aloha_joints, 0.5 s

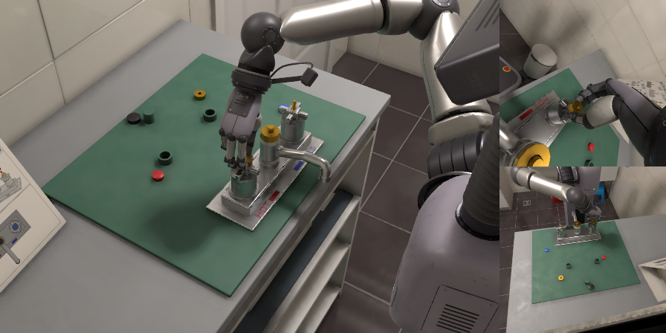R joints 138 60 54 110 -40 -64 -50, 414 -113 124, 0 -1 -100, 5 100 -1, 17, tips 12 24 104, 20 55 105, 4 54 105, -8 34 49. Torso joints 612. Camera 148 544 815, 26 -66 -71, -93 -37 1
[2.407, 1.040, 0.947, 1.926, -0.690, -1.120, -0.879, 0.22, 0.012, 0.024, 0.104, 0.020, 0.055, 0.105, 0.004, 0.054, 0.105, -0.008, 0.034, 0.049, 0.612]

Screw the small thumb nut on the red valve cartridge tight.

[2.829, 1.001, 0.652, 2.317, -1.437, -0.898, 0.784, 0.03, 0.015, 0.042, 0.098, 0.019, 0.046, 0.102, 0.005, 0.045, 0.102, -0.008, 0.036, 0.047, 0.613]
